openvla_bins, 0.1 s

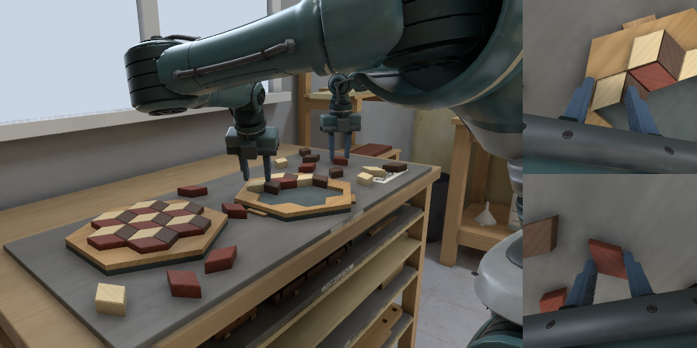R 234 -58 1150, 3 96 28, 100 -5 4, 35. L -10 3 902, 10 78 61, 98 4 -20, 41. Base. Camera 314, -2 -96 -28

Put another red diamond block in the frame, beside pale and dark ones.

126 121 122 128 123 126 0 126 123 123 126 124 128 94 128 128 128
